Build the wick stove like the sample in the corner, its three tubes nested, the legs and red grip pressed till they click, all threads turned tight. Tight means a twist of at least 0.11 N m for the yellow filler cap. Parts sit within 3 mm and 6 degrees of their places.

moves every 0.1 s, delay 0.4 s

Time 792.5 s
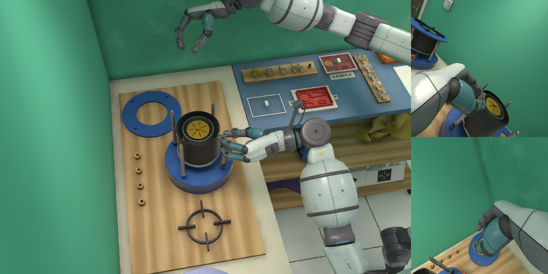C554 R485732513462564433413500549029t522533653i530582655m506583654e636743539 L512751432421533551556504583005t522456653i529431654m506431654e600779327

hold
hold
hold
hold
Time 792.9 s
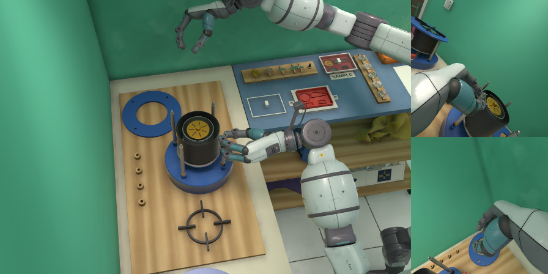C554 R486732513462564433413500549029t522533653i530582655m506583654e636743539 L513751432421533551556504583005t523456653i529431654m506431654e600779327

hold
L500500501
L499498501499500499500
L499497501498500499500
L500499500
L500502500
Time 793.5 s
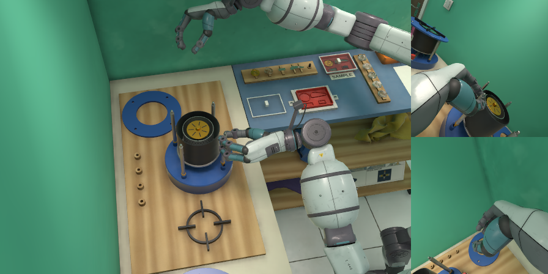C554 R485732513462564433413500549029t522533653i530582655m506583654e636743539 L513751432421533551556504583005t522456653i529431654m506431654e600779327

L500504500
L500504500
L500505500t500483495
L500500500
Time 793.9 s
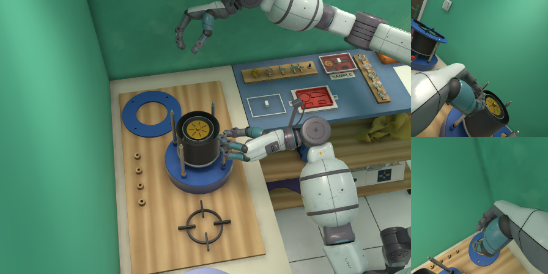C554 R485732513462564433413500549029t522533653i530582655m506583654e636743539 L512751432421535551556505583005t522456653i529431654m506431654e600779328

L499500500
hold
hold
hold
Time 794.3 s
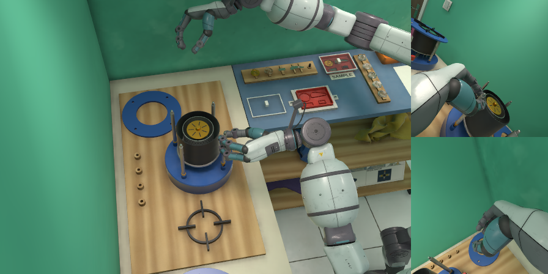C554 R486732513462564433413500549029t522533653i530582655m506583654e636743539 L513751432421535551556505583005t522456653i529431654m506431654e600779328

hold
hold
L499500500
L499498499500500501500
hold
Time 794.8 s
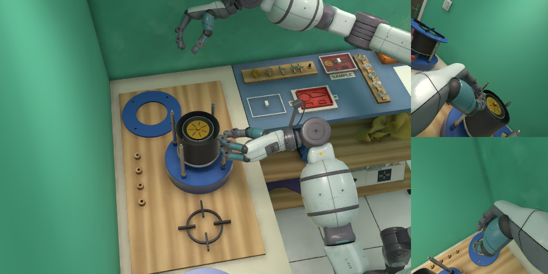C554 R485732513462564433413500549029t522533653i530582655m506583654e636743539 L512751432421535551556505583005t522456653i529431654m506431654e600779328

L500500499500500501500
L500502500
L500504500
L500504500
L500506500
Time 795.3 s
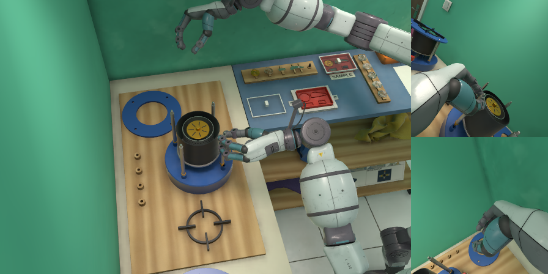C554 R485732513462564433413500549029t522533653i530582655m506583654e636743539 L512750432421534551556506583005t522457653i529431654m506431654e600779328

L499500500
L499500501
hold
hold
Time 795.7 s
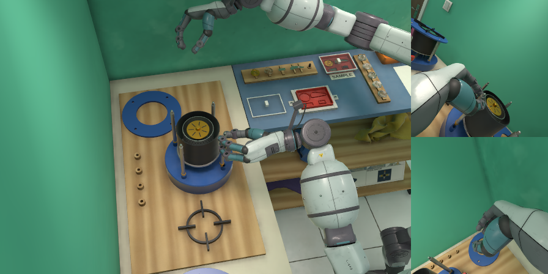C554 R486732513462564433413500549029t522533653i530582655m506583654e636743539 L512751432421534551556506583005t522456653i529431654m506431654e601780327

hold
hold
L500498500
L500497501501500500500
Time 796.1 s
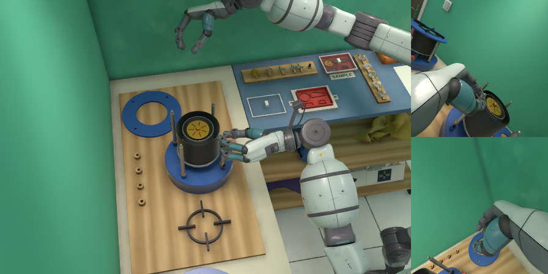C554 R485732513462564433413500549029t522533653i530582655m506583654e636743539 L512751432421534551556506583005t522457653i529431654m506431654e600780328

L500498501
L501501500
hold
hold
hold
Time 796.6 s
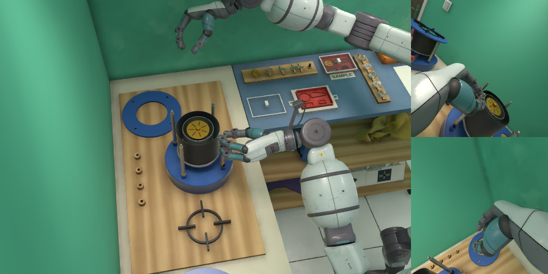C554 R485732513462564433413500549029t522533653i530582655m506583654e636743539 L512750432421534551556505583005t522457653i529431654m506431654e601780328

hold
L500502500
L500503500
L500504500
hold
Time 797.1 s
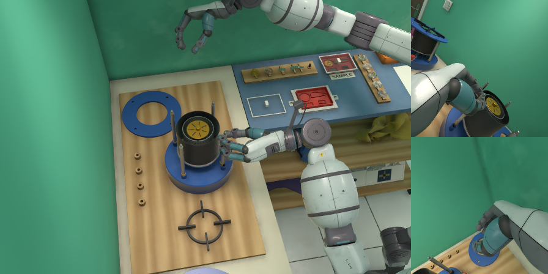C554 R485732513462564433413500549029t522533653i530582655m506583654e636743539 L512750432421533551556505583005t522457653i529431654m506431654e601780328

L499504500t499483494
hold
L499503500
L499502501
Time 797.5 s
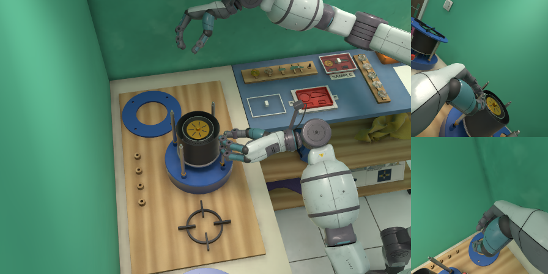C554 R485732513462564433413500549029t522533653i530582655m506583654e636743539 L513751432421533551556505583005t522456653i529431654m506431654e601781328

hold
L500501500
L501501500
L501501500
L501500499
L500500498
L499501499
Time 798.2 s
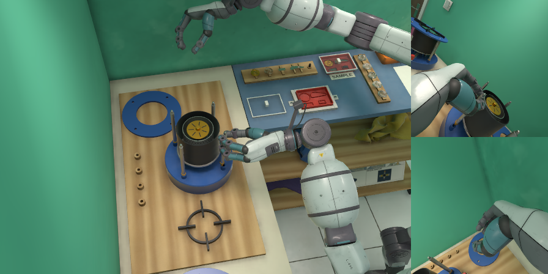C554 R485732513462564433413500549029t522533653i530582655m506583654e636743539 L513751432421533551556505583005t521456653i529431654m506431654e601781328

L499502500
L500503500
hold
L500503501
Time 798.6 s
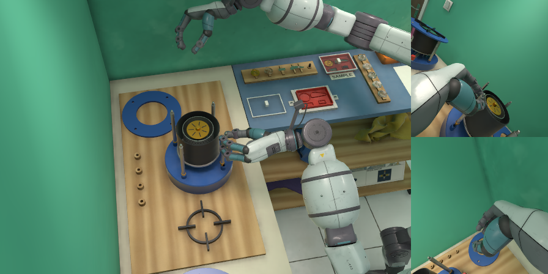C554 R485732513462564433413500549029t522533653i530582655m506583654e636743539 L513751432421533551556505583005t521456653i529431654m506431654e601781328

L499502501
L497501500
L497502499
L498501500
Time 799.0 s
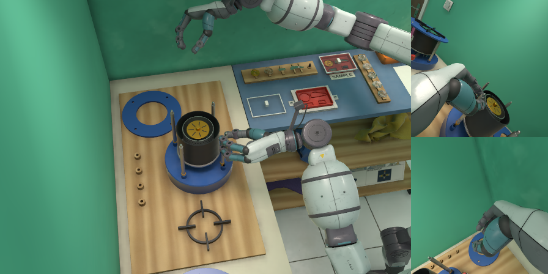C554 R485732513462564433413500549029t522533653i530582655m506583654e636743539 L513751432421533551556505583005t521456653i529431654m506431654e602781328

L499500501
L500501502
L500500502
L501499501
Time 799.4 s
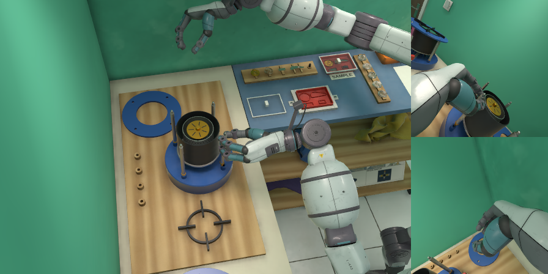C554 R485732513462564433413500549029t522533653i530582655m506583654e636743539 L512751432421533551556505583005t521456653i529431654m506431654e601781328

L501501500
L500502500
L500503500
hold
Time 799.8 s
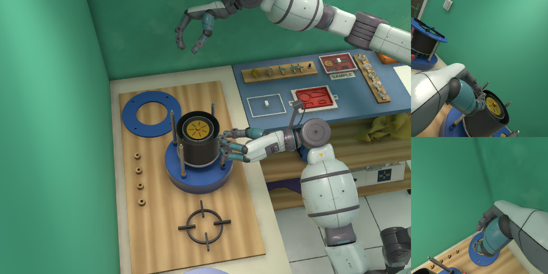C554 R485732513462564433413500549029t522533653i530582655m506583654e636743539 L512751432421534551556505583005t521456653i529431654m506431654e601781329

L499503500
hold
L499502501
L500501501
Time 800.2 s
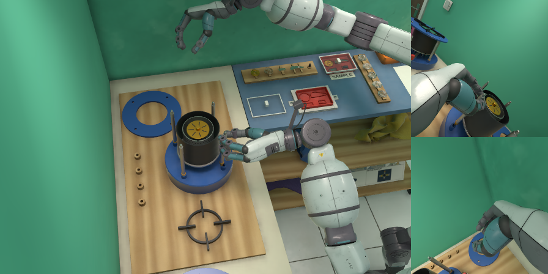C554 R485732513462564433413500549029t522533653i530582655m506583654e636743539 L513751432421533551556505583005t521456653i529431654m506431654e602781329

L501501501
L502500500
L501501499
hold
L500502500
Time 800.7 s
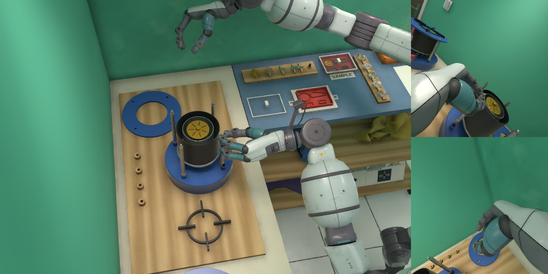C554 R485732513462564433413500549029t522533653i530582655m506583654e636743539 L513751433421533551556505583005t521457653i529432654m506430654e602781329

L500503501
L499503501
hold
L499501499
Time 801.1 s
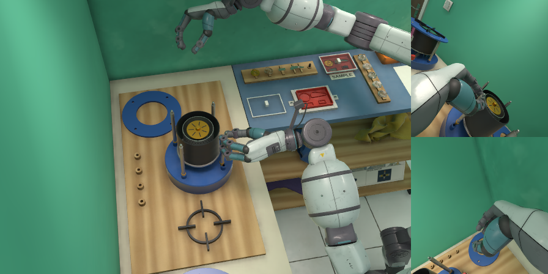C554 R485732513462564433413500549029t522533653i530582655m506583654e636743539 L513751432421533551556505583005t521456653i529432654m506430654e602782329

L500501498
L500501499
L499500499
L499500499
L500501499
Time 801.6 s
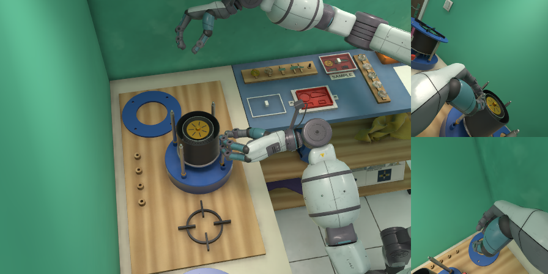C554 R485732513462564433413500549029t522533653i530582655m506583654e636743539 L513751432421533551556505583005t521456653i529432654m506430654e602782329

L501502500
hold
L500503500
L499503500
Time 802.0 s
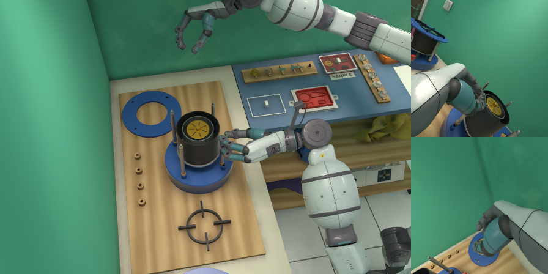C554 R485732513462564433413500549029t522533653i530582655m506583654e636743539 L513751432421533551556505583005t521456653i529432654m506431654e602782329

L498502500
L497501499
hold
L498500500
L498500500
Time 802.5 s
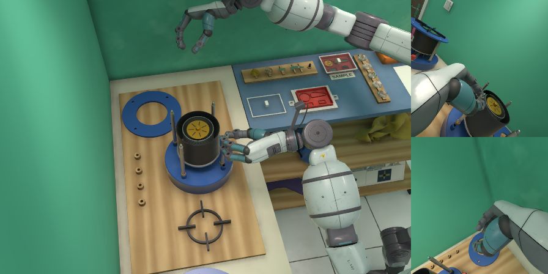C554 R485732513462564433413500549029t522533653i530582655m506583654e636743539 L513751432421533551556505583005t521456653i529432654m506431654e602782329

hold
L499499499
hold
L500501500i500511496m501508496
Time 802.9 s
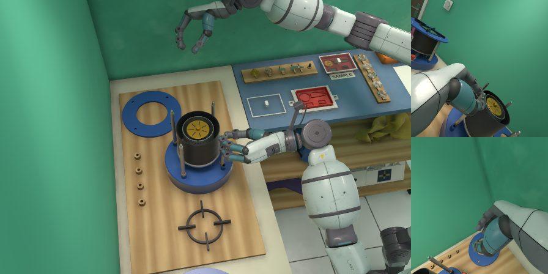C554 R485732513462564433413500549029t522533653i530582655m506583654e636743539 L513751432421533551556505583005t521456653i529431654m506431654e602782329

L500503501
L500503501
L500504500
hold
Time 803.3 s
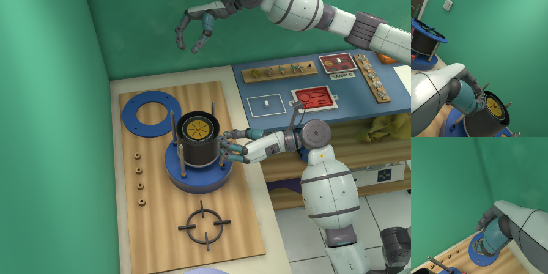C554 R485732513462564433413500549029t522533653i530582655m506583654e636743539 L512751431421534551556505583005t521457653i529432654m506430654e602782329

L499503501
L498501502
L498502501
hold
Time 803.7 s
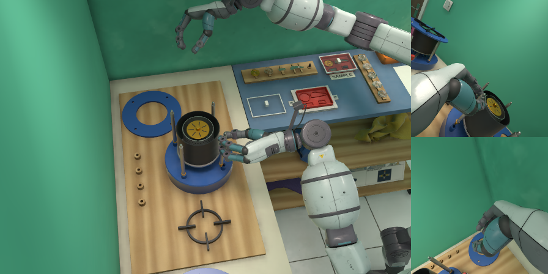C554 R486732513462564433413500549029t522533653i530582655m506583654e636743539 L512751431421533551556505583005t522456653i529431654m506430654e603782329

L500503499
L500504499
hold
L498503502
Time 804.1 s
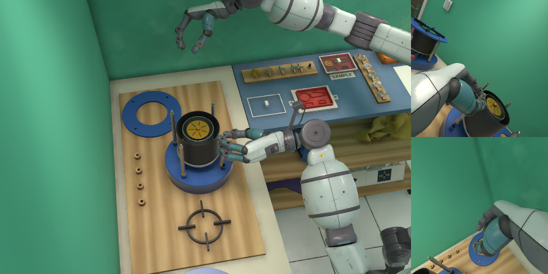C554 R485732513462564433413500549029t522533653i530582655m506583654e636743539 L512751432421533551556505583005t522456653i529431654m506430654e602782329

L499502502
hold
L500503500
hold
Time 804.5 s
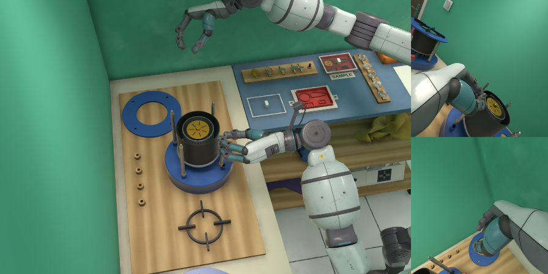C554 R486732513462564433413500549029t522533653i530582655m506583654e636743539 L512751432421533551556505583005t522456653i529431654m506430654e603782329

L499504500
L499503501
L499502503
L499502501
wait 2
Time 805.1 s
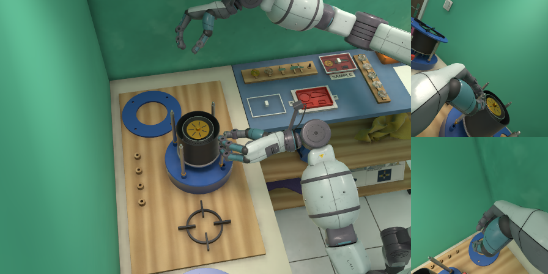C554 R486732513462564433413500549029t522533653i530582655m506583654e636743539 L512751432421533551556505583005t522456653i529431654m506430654e603782329

L499503500
L499504500
L500503501
L500502503
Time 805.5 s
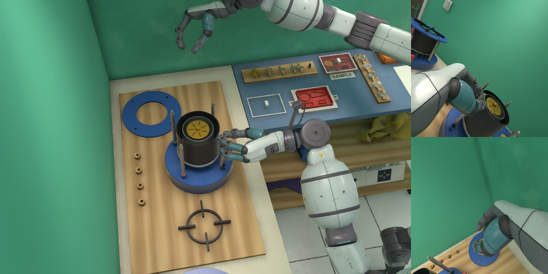C554 R485732513462564433413500549029t522533653i530582655m506583654e636743539 L512751432421533551556505583005t522456653i529432654m506430654e603782329

L499502502
hold
L499503500
L500504500
hold
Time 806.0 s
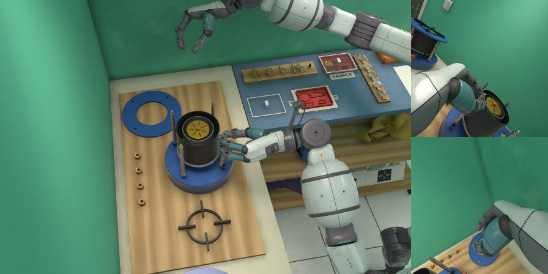C554 R485732513462564433413500549029t522533653i530582655m506583654e636743539 L512751432421533551556505583005t522457653i529432654m506430654e603782330

L500503502
L500502502
L500503501
L500503500t501483494
hold
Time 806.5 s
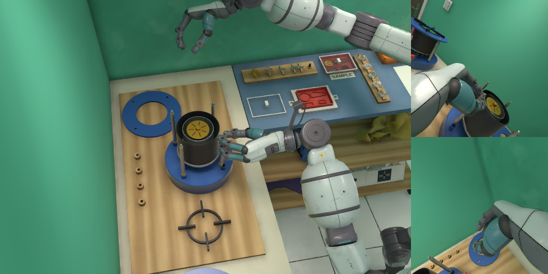C554 R486732513462564433413500549029t522533653i530582655m506583654e636743539 L512751432421533551556505583005t522457653i529432654m506430654e603783330

hold
hold
L501502502
L501501502
L501501502
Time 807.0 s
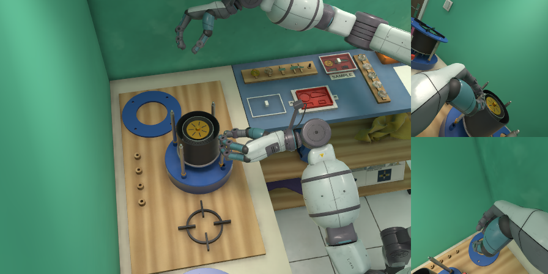C554 R485732513462564433413500549029t522533653i530582655m506583654e636743539 L513751432421533551556505583005t522457653i530432654m506430654e603783330

L502500500
hold
L500502500
hold
hold
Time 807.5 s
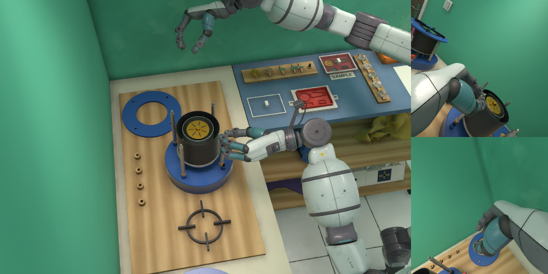C554 R485732513462564433413500549029t522533653i530582655m506583654e636743539 L513751433421533551556505583005t521457653i529432654m506430654e603783330

L500503500
hold
L500501499
L500501500
L500503501
hold
L500504500
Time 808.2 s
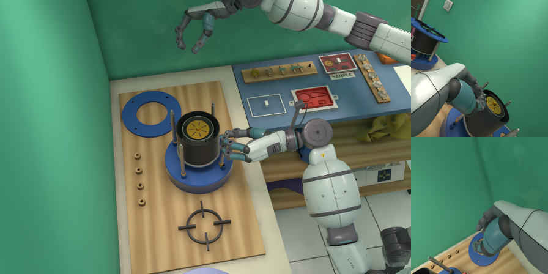C554 R485732513462564433413500549029t522533653i530582655m506583654e636743539 L513751432421533551556505583005t522457653i529432654m506430654e603783330

L499504500
hold
L499503499
L499502499
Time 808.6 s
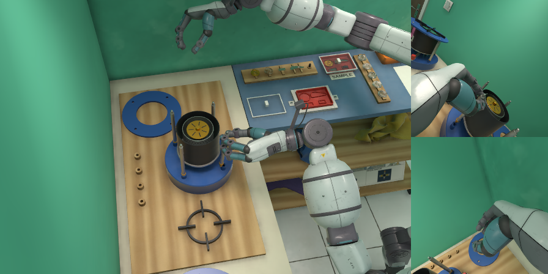C554 R486732513462564433413500549029t522533653i530582655m506583654e636743539 L514751432421533551556505583005t522457653i530432654m506430654e604783330

L499503499
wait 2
L499504500
L499503500
L499502499
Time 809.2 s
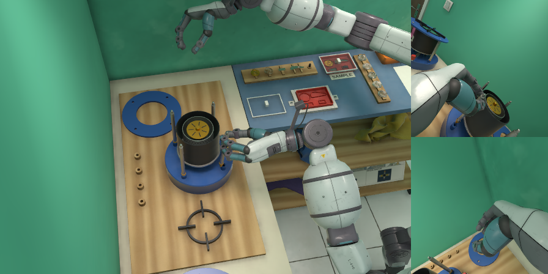C554 R485732513462564433413500549029t522533653i530582655m506583654e636743539 L514751432421533551556505583005t522457653i530432654m506430654e604784330

hold
L499503499
hold
L499504500
hold
L498503499
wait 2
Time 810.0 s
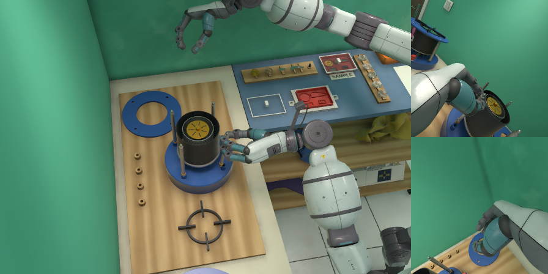C554 R486732513462564433413500549029t522533653i530582655m506583654e636743539 L513751432421533551556505583005t522457653i530432654m506430654e604784330

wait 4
L498502499
L497502499
hold
L498500499
L498501500
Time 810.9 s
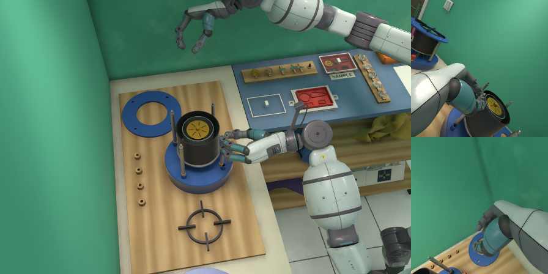C554 R485732513462564433413500549029t522533653i530582655m506583654e636743539 L513751431421533551556505583005t522457653i530432654m506430653e604784329

hold
L499500500
L499500500
L500501501
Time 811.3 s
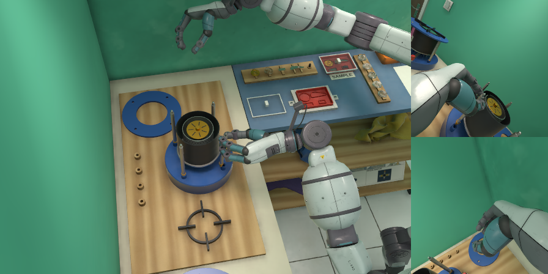C554 R485732513462564433413500549029t522533653i530582655m506583654e636743539 L512751431421533551556505583005t522457653i529432654m506431653e604784329

L500502501
L500503500
L500503500
hold
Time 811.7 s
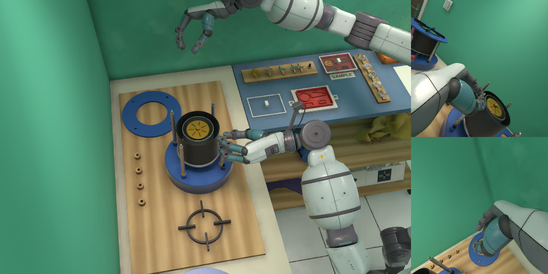C554 R485732513462564433413500549029t522533653i530582655m506583654e636743539 L512751431421533551556505583005t522457653i529432654m506431653e604784330

L499502500
L498501501
L497501502
hold
L499500501
